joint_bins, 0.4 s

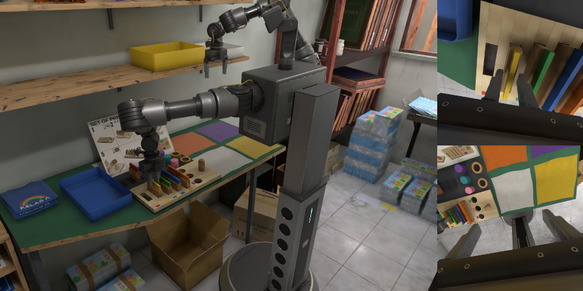R joints 153 -8 -134 95 -26 57 -158, 457 7 490, 0 0 -100, 0 -100 0, 110. L joints 91 71 -123 115 -61 -13 -48, 362 471 87, 0 1 -100, 2 -100 -1, 26. Torso joints 819. Base. Camera -699 1100 895, 64 -62 -46, -69 -72 2

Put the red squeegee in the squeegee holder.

127 128 128 127 128 128 128 255 142 126 137 128 109 141 135 61 128 128 128 128
